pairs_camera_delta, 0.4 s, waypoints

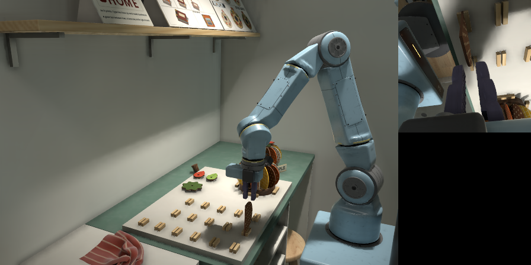R 156 188 1020, 1 96 27, -89 -12 45, 13. Base. Camera 581, 0 -97 -26

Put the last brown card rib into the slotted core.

position x=-1 y=+24 z=+7 rotation rx=-0.1 ry=+0.0 rz=+0.1 | base forward=+0 left=+0 turn_left=+0.0
